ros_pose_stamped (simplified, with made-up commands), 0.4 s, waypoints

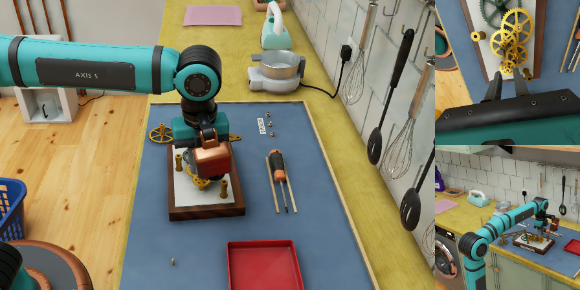R 647 -27 113, 0 0 -100, 98 18 0, 23. Camera 654 -714 694, 3 79 -61, 100 -4 1
pose: {position: {x: 0.6469, y: -0.0266, z: 0.1129}, orientation: {x: -0.641, y: -0.767, z: -0.001, w: 0.001}}
gripper: {position: 0.0233}

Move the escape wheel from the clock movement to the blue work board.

pose: {position: {x: 0.6468, y: -0.0260, z: 0.0896}, orientation: {x: -0.641, y: -0.767, z: -0.001, w: 0.001}}
